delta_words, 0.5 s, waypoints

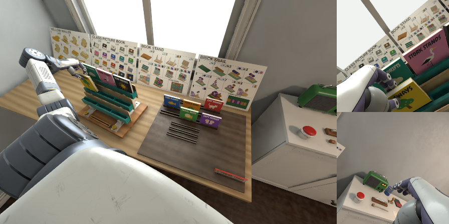R 594 373 47, 32 85 42, 50 -53 68, 96, tips 15 -12 123, 21 106 124, 4 106 125, -13 107 122, -28 104 102. L -486 493 638, 13 98 14, -45 18 -88, 7, tips 14 -36 124, 23 -58 125, 6 -58 125, -10 -43 56, -22 -42 51. Base. Head 37 52. Camera 753, 0 79 61, 100 0 0

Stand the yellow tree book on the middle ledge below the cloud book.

R right 0 tipaway 0t500500500i500500500m500500500r500500500l500500500 L right 1 down 7 away 3 tipaway 0 close 7t501483494i499509497m499509496r500500500l501501501 B500500500
